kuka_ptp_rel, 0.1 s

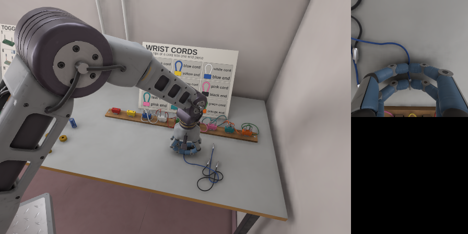R joints -13 39 96 3 44 -131, 893 145 -2, 2 4 -100, -79 61 1, 0, tips 18 -8 130, 18 5 130, -18 9 130, -18 -9 130. Torso joints 299. Camera 601 -259 622, 38 63 -67, 87 -49 3

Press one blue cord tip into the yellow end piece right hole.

PTP_REL {A1 -0.01, A2 -0.06, A3 -0.03, A4 -0.01, A5 0.09, A6 0.02}
